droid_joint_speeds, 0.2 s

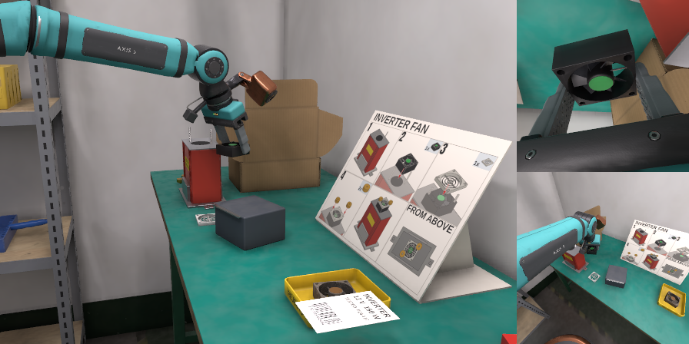R joints 15 -3 104 7 56 -17, 694 -146 169, 40 0 -92, 1 100 0, 59. Camera -136 -1016 411, 70 67 -25, 69 -72 0

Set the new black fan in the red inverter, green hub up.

[-0.39, -0.13, -0.14, -0.51, 0.26, 1.26, 0.54]
